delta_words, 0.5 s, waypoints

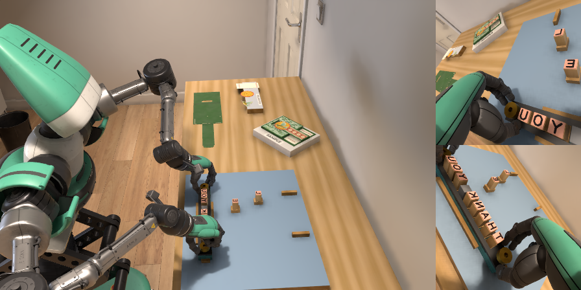R -62 839 744, 4 100 3, 84 -5 54, 33, tips 15 23 124, 24 71 125, 6 71 125, -10 40 64, -21 39 57. L -72 839 995, 4 100 3, -68 5 -73, 33, tips 15 -22 124, 23 -71 126, 6 -71 125, -10 -40 63, -22 -39 57. Base. Camera 899, -2 56 83, 100 3 0

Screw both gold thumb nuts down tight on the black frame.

R left 1 tipaway 0 close 9t500504500i499495500m500495500r500500501l500500502 L right 0 close 11t500495500i500506500m500505500r500500503l501500502 B500500500
